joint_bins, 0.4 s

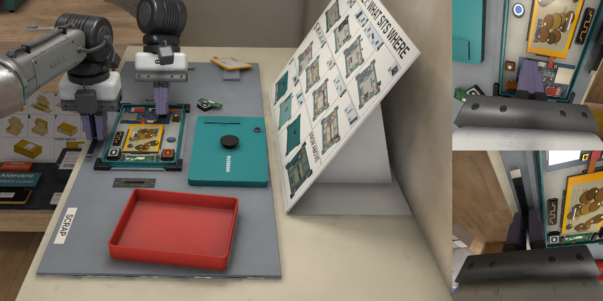R joints 85 2 -92 85 85 -87 -16, 487 99 32, 0 0 -100, 99 16 0, 9. L joints 79 45 -84 91 98 -67 -39, 583 194 35, 7 -43 -90, -99 -16 0, 0. Torso joints 282. Base. Camera 850 -690 518, -13 84 -53, 99 16 1

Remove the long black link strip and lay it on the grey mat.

126 128 127 129 126 130 129 64 128 128 128 128 128 128 128 1 128 128 128 128
